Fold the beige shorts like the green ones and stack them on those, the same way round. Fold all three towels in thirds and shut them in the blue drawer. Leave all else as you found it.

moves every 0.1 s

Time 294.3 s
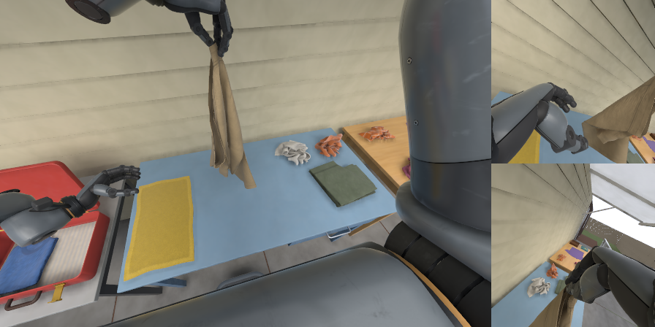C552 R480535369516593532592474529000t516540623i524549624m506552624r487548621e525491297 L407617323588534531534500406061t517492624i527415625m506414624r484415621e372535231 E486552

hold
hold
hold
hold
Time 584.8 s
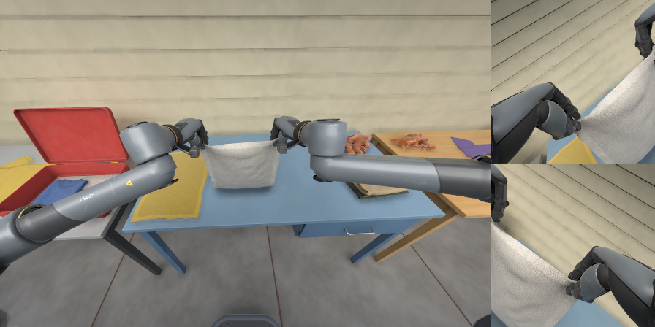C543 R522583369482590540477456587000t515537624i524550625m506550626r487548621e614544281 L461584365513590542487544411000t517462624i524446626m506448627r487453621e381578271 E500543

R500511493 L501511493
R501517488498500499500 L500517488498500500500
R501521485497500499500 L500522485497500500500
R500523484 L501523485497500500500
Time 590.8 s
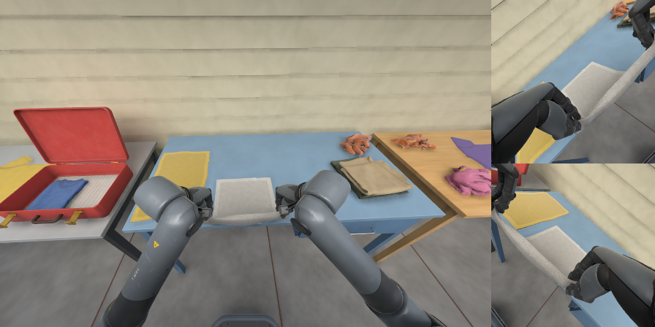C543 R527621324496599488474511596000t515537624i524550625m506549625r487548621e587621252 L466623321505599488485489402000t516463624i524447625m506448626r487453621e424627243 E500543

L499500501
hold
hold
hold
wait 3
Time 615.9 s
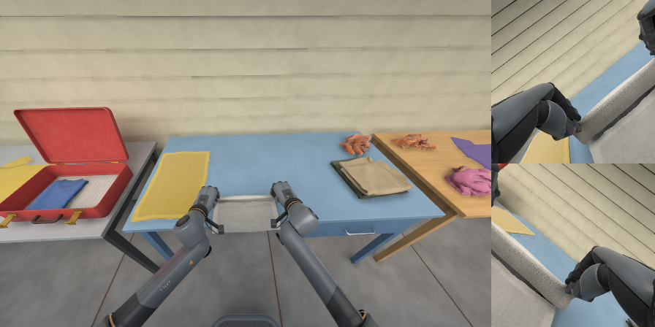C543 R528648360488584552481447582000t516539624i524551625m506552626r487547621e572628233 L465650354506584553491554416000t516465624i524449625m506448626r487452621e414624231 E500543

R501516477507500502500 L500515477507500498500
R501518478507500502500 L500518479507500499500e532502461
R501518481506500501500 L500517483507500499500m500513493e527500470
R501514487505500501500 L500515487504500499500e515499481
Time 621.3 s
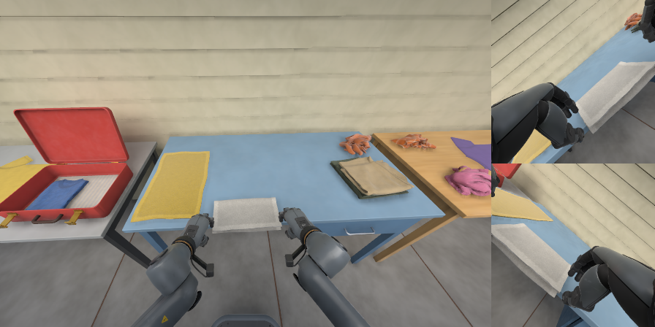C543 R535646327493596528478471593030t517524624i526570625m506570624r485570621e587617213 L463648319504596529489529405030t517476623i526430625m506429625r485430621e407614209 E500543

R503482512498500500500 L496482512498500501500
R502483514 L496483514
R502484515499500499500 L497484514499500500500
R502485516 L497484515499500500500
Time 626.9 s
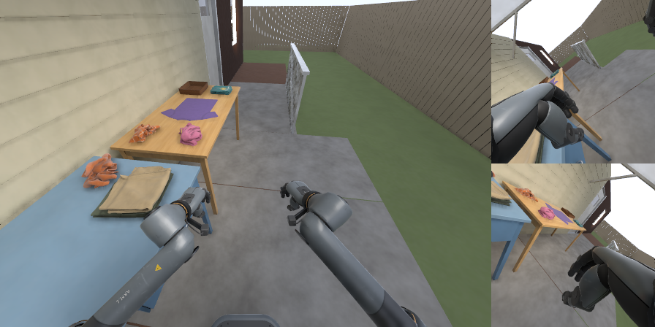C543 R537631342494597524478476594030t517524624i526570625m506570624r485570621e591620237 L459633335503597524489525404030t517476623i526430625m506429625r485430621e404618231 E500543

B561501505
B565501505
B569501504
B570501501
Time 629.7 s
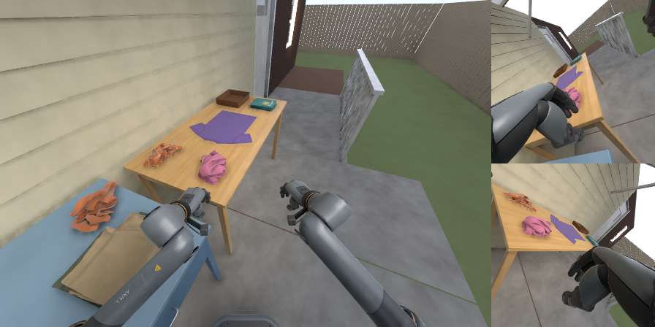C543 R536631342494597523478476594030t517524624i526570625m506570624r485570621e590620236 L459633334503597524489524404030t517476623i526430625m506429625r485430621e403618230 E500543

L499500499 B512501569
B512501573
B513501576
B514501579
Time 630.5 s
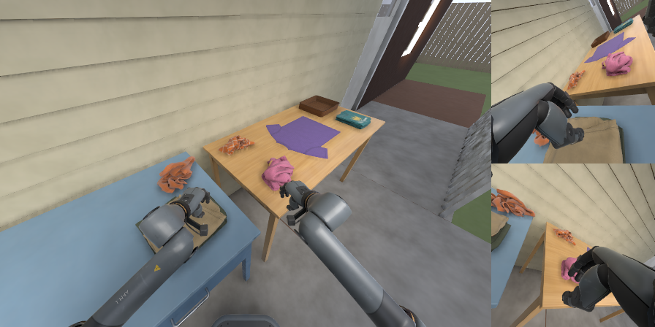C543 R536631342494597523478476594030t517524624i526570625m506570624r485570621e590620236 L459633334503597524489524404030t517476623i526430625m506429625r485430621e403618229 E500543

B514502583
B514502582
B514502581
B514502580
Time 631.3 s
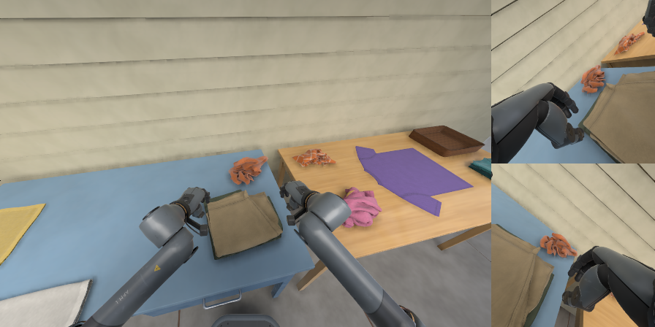C543 R536631342494597523478476594030t517524624i526570625m506570624r485570621e590620237 L459633334503597524489524404030t517476623i526430625m506429625r485430621e403618230 E500543

B510501562
B510501558
B509501554
B508501549
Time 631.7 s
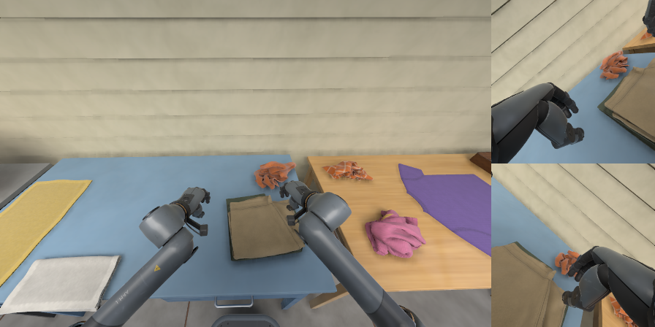C543 R536631342494597523478476594030t517524624i526570625m506570624r485570621e590620237 L459633334503597524489524404030t517476623i526430625m506429625r485430621e403618229 E500543

B507501543
R501499499 B506501536
L501500500 B504501530
B503501523
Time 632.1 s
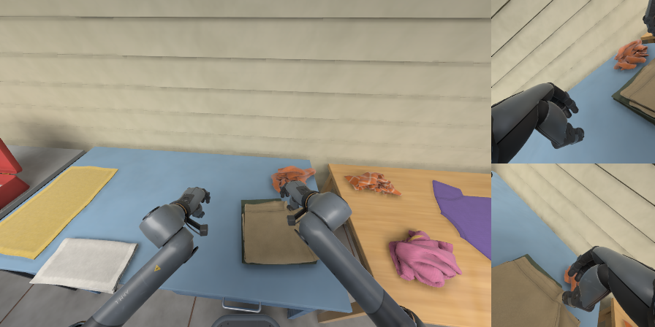C543 R536631342494597523478476594030t517524624i526570625m506570624r485570621e591620236 L459633334503597524489524404030t517476623i526430625m506429625r485430621e404618229 E500543

B502501517
R501500500 L501499500 B501501510
hold
hold
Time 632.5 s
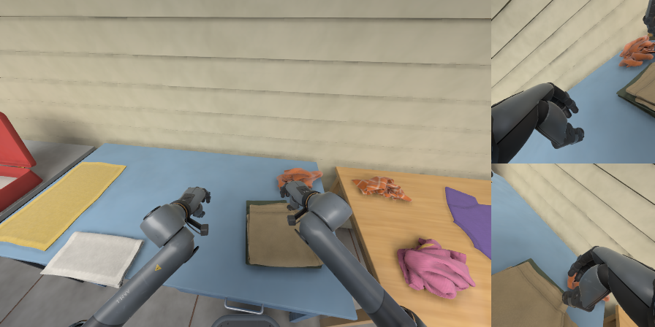C543 R536631342494597523478476594030t517524624i526570625m506570624r485570621e591620236 L459633334503597524489524404030t517476623i526430625m506429625r485430621e404618230 E500543

R501500499
hold
hold
hold
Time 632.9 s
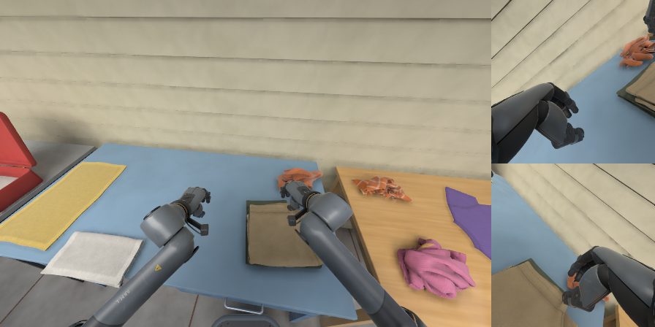C543 R537631342494597523478476594030t517524624i526570625m506570624r485570621e591620236 L459633335503597524489524404030t517476623i526430625m506429625r485430621e404618230 E500543

B500500497
B500500485
B500500467
R501500500 L501500500 B500500449
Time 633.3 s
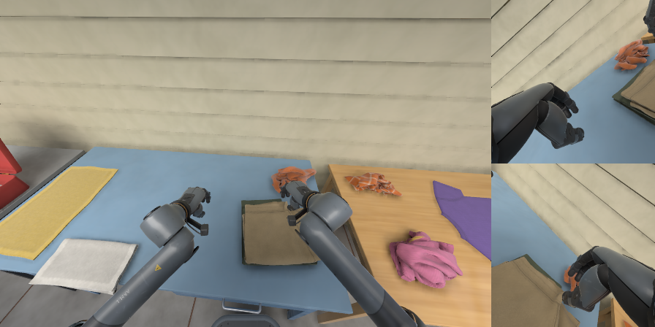C543 R537631342494597523478476594030t517524624i526570625m506570624r485570621e591620238 L459633335503597524489524404030t517476623i526430625m506429625r485430621e404618228 E500543

R502500499 L502500500 B500500439
R502500499 B500500438
L501499500 B501500445
B501500458
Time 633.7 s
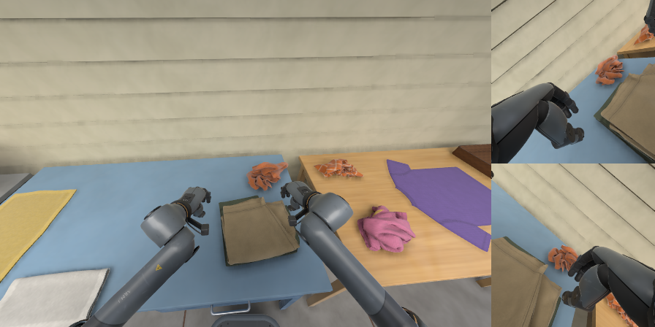C543 R537631342494597523478476594030t517524624i526570625m506570624r485570621e590620237 L459633335503597524489524404030t517476623i526430625m506429625r485430621e403618229 E500543

L499500500 B501500476
R499500501
R498500501 L498500499
hold
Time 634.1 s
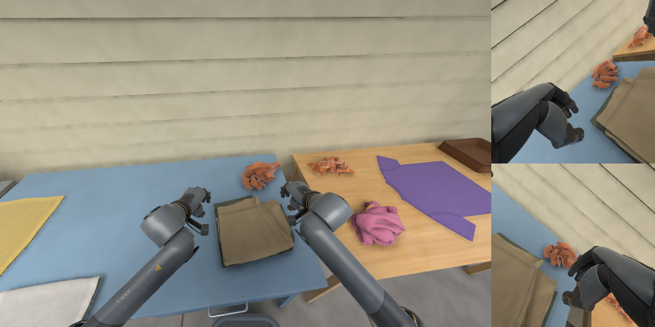C543 R536631342494597523478476594030t517524624i526570625m506570624r485570621e591620236 L459633334503597524489524404030t517476623i526430625m506429625r485430621e404618230 E500543

hold
hold
hold
R502499501501499500500 L504497508500498499500t500502500i500498500m500498500r500498500
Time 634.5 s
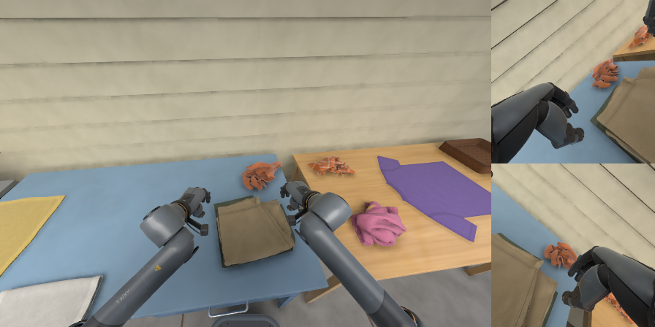C543 R536631342494597524478476594030t517524624i526570625m506570624r485570621e591620236 L459633335503597524490524404030t517476623i526430625m506429625r485430621e404618230 E500543

R504499503 L507495517500497498500
R507499505502498501500 L512494527499495498500
R510498507503497501500 L516493534499493497500
R511498508503497501500 L518493538499492496500
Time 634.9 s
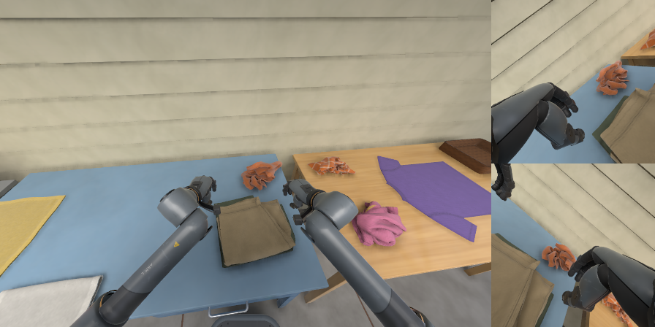C543 R540630345492596527474472593030t517524624i526570625m506570624r485570621e593619236 L465630347505597523499524403034t517478623i526428625m506428625r485428621e411622243 E500543

R511497508503497501500 L519494538499492496500
R510497507503497501500 L519496537499493496500
R509497507503497501500 L519497536500492496500
R510498508503496500500 L519498536500492496500e524496534
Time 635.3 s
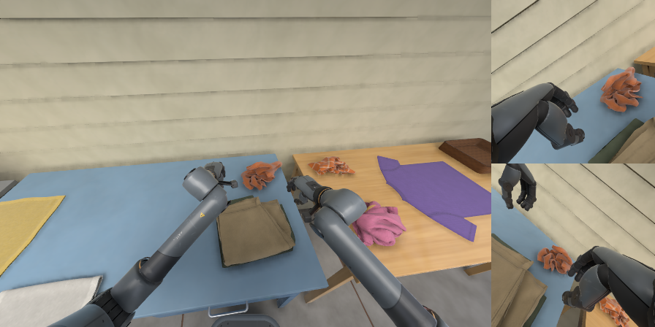C543 R544629348490595530470468590030t517524624i526570625m506570624r485570621e597616236 L473629364508597523512522403034t517478623i526428625m506428625r485428621e423624260 E500543

R510498508503496501500 L520499536499492496500
R510499508504497502500 L521501536499492495500
R510499508505497502500 L522504535500493495500
R510498508505497502500 L522507534500493495500e515486530
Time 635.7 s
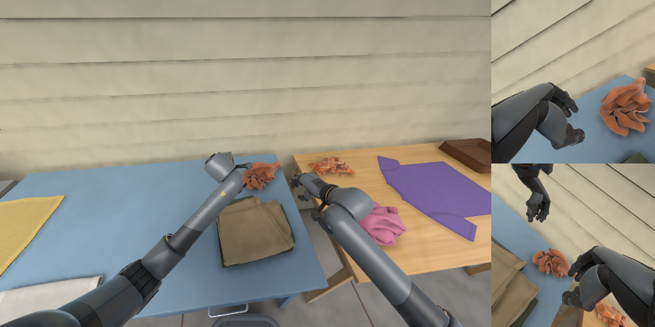C543 R548628352486592536466462586030t517524624i526570625m506570624r485570621e600614235 L483630379512597522524519405034t517478623i526428625m506428625r485428621e434620274 E500543

R511499508505497502500 L522509533500493495500e505480533
R510499508505497502500 L521512533500493496500e504477533
R509499508505497502500 L521515532500493496500e508477531
R509500508505497502500 L522517531500493495500e512476529
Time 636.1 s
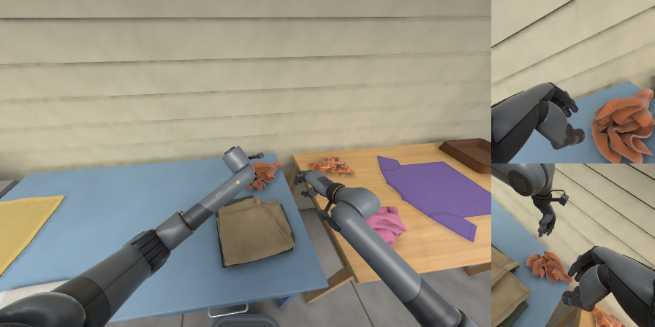C543 R552628356481589541464455581030t517524624i526570625m506570624r485570621e603611235 L492636394516596523536516408034t517478623i526428625m506428625r485428621e437611288 E500543

R510499508504498502500 L522518529500494495500e515475526
R508499506503498501500 L517515523500495496500e515479520
R505499504503499501500 L511511516500496497500e514486512
L505506508
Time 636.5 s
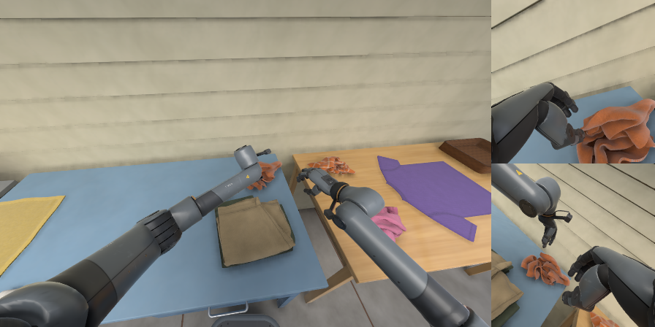C543 R555628359478587545463450578030t517524624i526570625m506570624r485570621e606608235 L499641403519595524543514411034t517478623i526428625m506428625r485428621e444602297 E500543

R500500500
hold
hold
hold
hold
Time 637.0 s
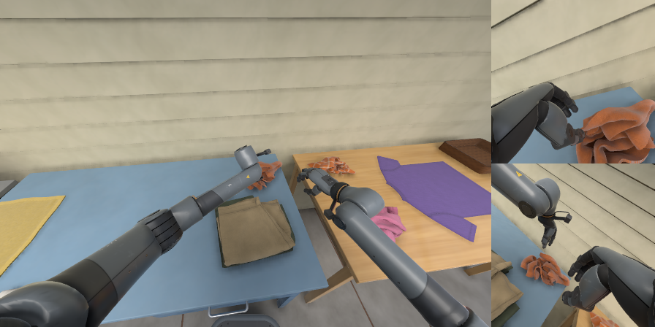C543 R555628359478587545463450578030t517524624i526570625m506570624r485570621e606608235 L499642403519595524543514411034t517478623i526428625m506428625r485428621e445601298 E500543

L502503501
L503507503
L505511505
L505515506
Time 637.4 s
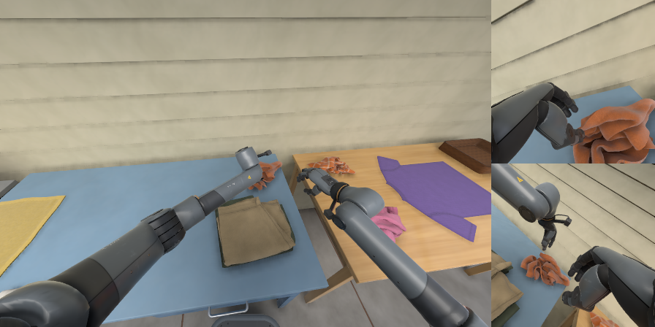C543 R555628359478587545463450578030t517524624i526570625m506570624r485570621e606608235 L500645404519595524543514411034t517478623i526428625m506428625r485428621e447601298 E500543

L506516506
L505516505
L504516504
L503516504
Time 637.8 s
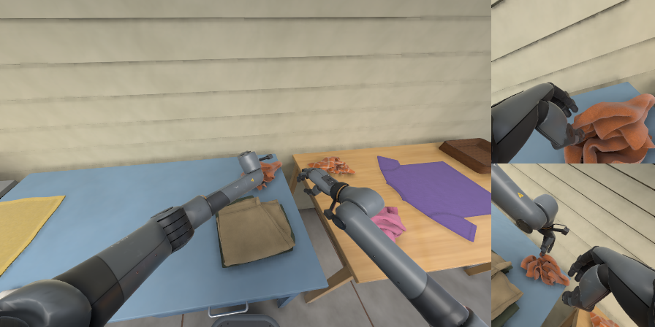C543 R555628359478587545463450578030t517524624i526570625m506570624r485570621e606608235 L502652407519595524543514411034t517478623i526428625m506428625r485428621e453599298 E500543

R500499500 L503513503
L501510502
L501505501
hold
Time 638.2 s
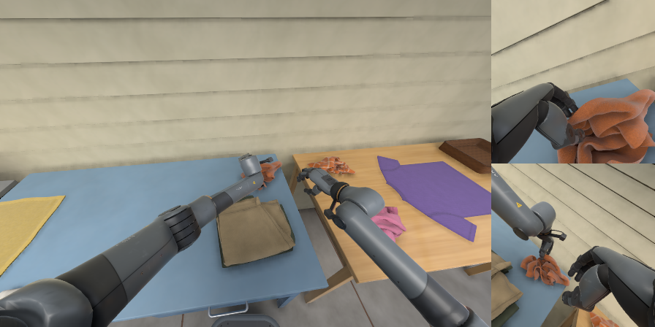C543 R555628359478587545463450578030t517524624i526570625m506570624r485570621e606608235 L503656408519595524543514411034t517478623i526428625m506428625r485428621e457598299 E500543

hold
Lt500497500i500503500m500503500r500504500
Lt500495500i499505500m500505500r501506500
Li499505500m500505500
Lt500496500i499506500m500505500r501506500
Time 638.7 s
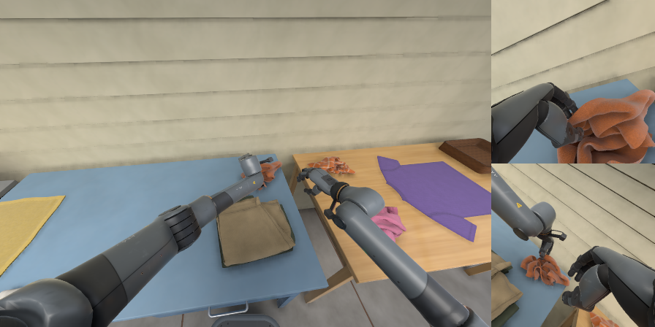C543 R555628359478587545463450578030t517524624i526570625m506570624r485570621e606608235 L503656408519595524543514411026t517474623i525433625m506432625r486433621e457598299 E500543

Lt500496500i499506500m500505500r501506500
Li499506500m500505500r501506500
Lt500497500i499506500m500505500r501506499
Lt500496500i499506500m500505500r501506499
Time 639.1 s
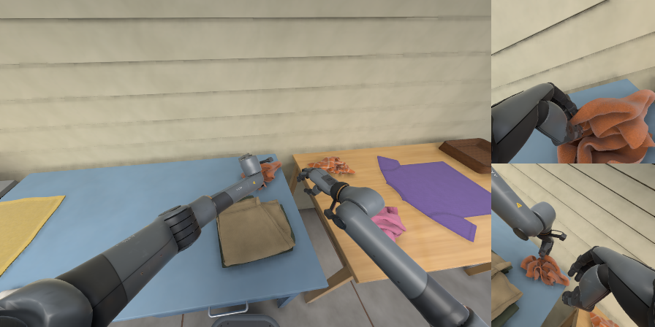C543 R555628359478587545463450578030t517524624i526570625m506570624r485570621e606608235 L503656408519595524543514411016t517471623i525440625m506438625r486440621e457598299 E500543

Lt500496500i499506500m500505500r501506500
Lt500496500i499506500m500505500
Lt500496500i499507500m500505500r500505500
Lt500496500i499507499m500506500r501506500
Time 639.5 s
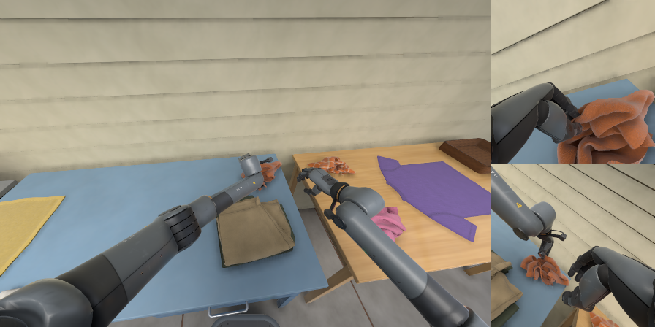C543 R555628359478587545463450578030t517524624i526570625m506570624r485570621e606608235 L503656408519595524543514411005t517466624i524447625m506444625r487446621e457598299 E500543

Lt500495500i499506499m500506500
Lt500494500m500506500r500504500
Lt500493500m500506500
Lt501487496i499509497m500504498
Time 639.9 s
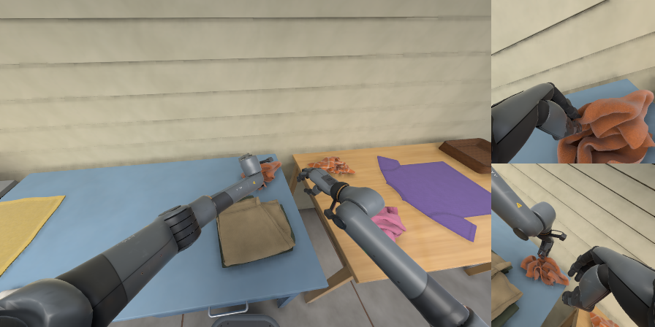C543 R555628359478587545463450578030t517524624i526570625m506570624r485570621e606608235 L503656408519595524543514411000t517465625i524448625m506449626r487452621e457598299 E500543

Lt503476490i499516493m500508495
Lt504467485i498521491m500511494
hold
hold
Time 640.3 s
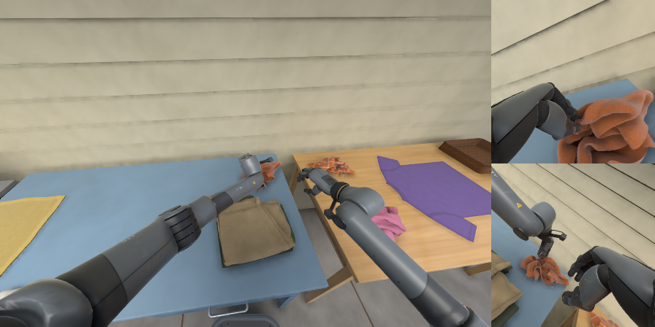C543 R555628359478587545463450578030t517524624i526570625m506570624r485570621e606608235 L503656408519595524543514411000t516464624i524450625m506451625r487452621e457598299 E500543

hold
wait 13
R501497500499499501500t500494500i501506500m500506500r499506500 L500492500
R502493500498499502500t500493500i501507500m500507500r499507500 L500483499
R503489500497499503500 L499474499501501501500
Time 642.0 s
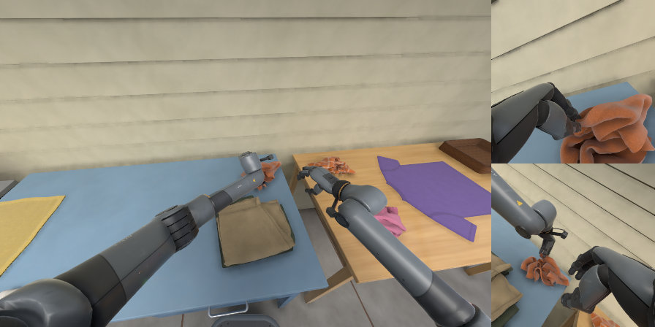C543 R555626359476587543463451579040t517519624i526576625m506576625r485576621e607607236 L503651408519595524542515411000t516464624i524450625m506451625r487452621e455598299 E500543

R503488500496499504500 L499467499502502502500
R503487500496499504500 L498463499502503502500
R502488499496499504500t500499500 L498463499502504502500e483496505
R501489499496500504500 L496464499502505502500
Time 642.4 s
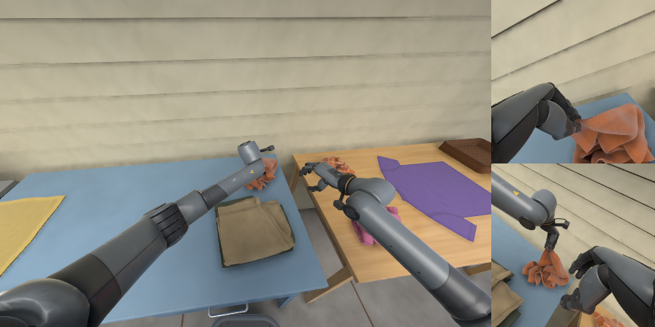C543 R556621358470588537465454581044t517517624i526577625m506577624r485577621e612601238 L502636408517595527537519409000t516464624i524450625m506451626r487452621e449598300 E500543

R500491499496500504500 L495464498503506503500
R500492498496500505500 L494464497503507503500
R501492498495500505500 L495464496503507502500
R501493498495500504500 L494464496503507502500
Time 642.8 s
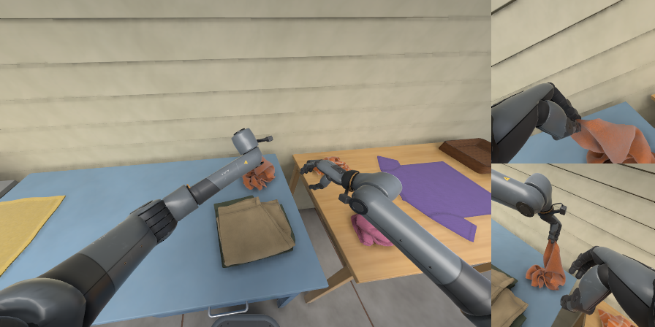C543 R556617357464588531468457585044t517517624i526577625m506577625r485577621e614598239 L500620406517594529527524407000t516464624i524450625m506450626r487452621e441597301 E500543

R501494498496500504500 L493464496503507502500e482493504
R501494499496500505500 L492465496503507502500
R501494499495500504500 L492465495503507502500
R501494499495500504500 L491464495503507502500
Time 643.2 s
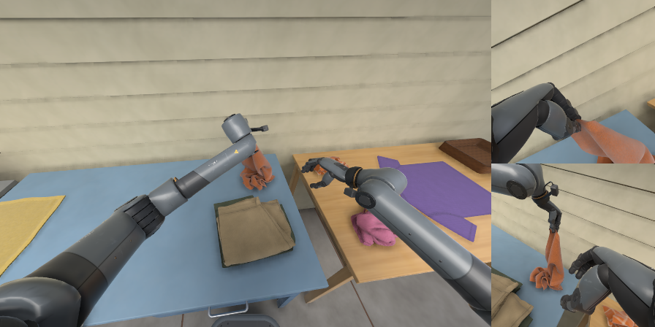C543 R557615357459588525471462587044t517517624i526577625m506577625r485577621e616595240 L497604404517593532516529406000t516464624i524450625m506450626r487452621e434594302 E500543

R501494500496500505500 L492465495503507502500
R500494501496500505500 L492464495502507502500
R500495501496499504500 L491464494502508501500
R499495500496499504500 L490465493502508501500e483487503
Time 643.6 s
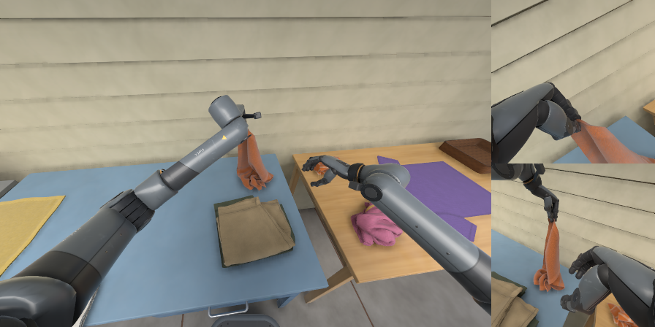C543 R556613357453586519472465590044t517517624i526577625m506577625r485577621e617593242 L493589402518593533505533406000t516464624i524450625m506450626r487452621e428590303 E500543

R498494500496499505500 L489466493502508501500m500510494
R498494500496499505500 L488465493501508500500
R498495500495499505500 L488465492501508500500
R497495500495499505500 L488466492502507501500
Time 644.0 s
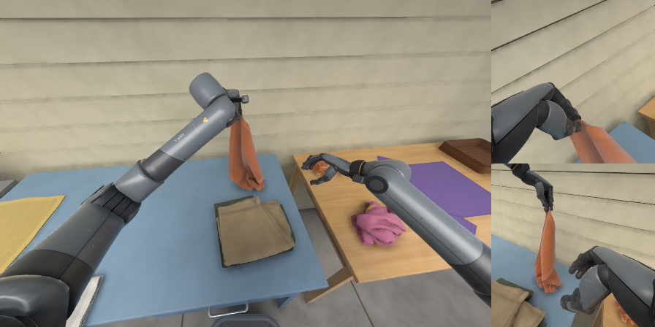C543 R555610356446583512474469591044t517517624i526577625m506577625r485577621e618592244 L488574399522592533494535407000t516464624i524450625m506450625r487452621e422585304 E500543

R496495500496498505500 L488466491502507501500
R496496500496498504500 L487466491501508501500
R497496500496499504500 L487468491501508501500
R497496500497500504500 L489474493501506500500
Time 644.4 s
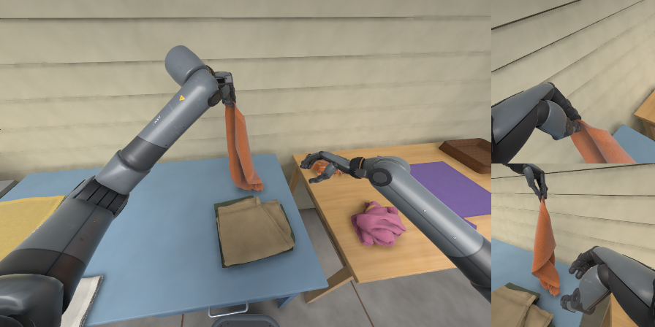C543 R554608356441581507473473593044t517517624i526577625m506577625r485577621e618592247 L484562396524592533484537408000t515464624i524450625m506450625r487452621e417579305 E500543

R498497500498500503500 L492481495501504500500
R499499500 L496490497
L499496499500501500500
hold
